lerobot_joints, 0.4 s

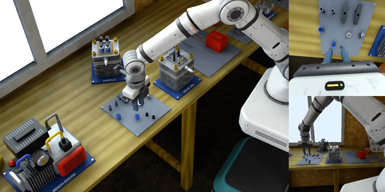R joints -43 37 88 0 56 44, 495 408 73, 0 0 -100, -1 -100 0, 28. Torso joints 464. Base. Camera -150 1203 1247, 41 -53 -74, -83 -56 -6
{"j1.pos": -43.2, "j2.pos": 36.9, "j3.pos": 87.7, "j4.pos": -0.2, "j5.pos": 55.5, "j6.pos": 44.0, "grip.pos": 25, "t1.pos": 464.0, "forward.pos": 0.0, "left.pos": 0.0, "turn_left.pos": 0.0}

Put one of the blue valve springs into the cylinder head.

{"j1.pos": -44.1, "j2.pos": 40.1, "j3.pos": 86.3, "j4.pos": 0.0, "j5.pos": 53.7, "j6.pos": 42.9, "grip.pos": 25, "t1.pos": 464.1, "forward.pos": -0.1, "left.pos": 0.0, "turn_left.pos": 0.0}
